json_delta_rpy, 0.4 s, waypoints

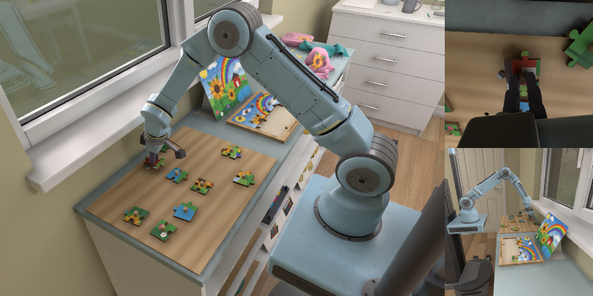R 644 73 846, 23 6 -97, 27 -96 1, 11. Base. Camera 72 604 1504, 40 -67 -63, -86 -51 0

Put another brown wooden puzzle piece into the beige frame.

{"arm": {"position": {"x": -13.7, "y": -23.4, "z": 21.8}, "rotation": {"roll": 0.0, "pitch": 0.0, "yaw": -3.8}, "grip": 0.10}, "base": {"forward": 0.0, "left": -0.1, "turn_left": 0.0}}
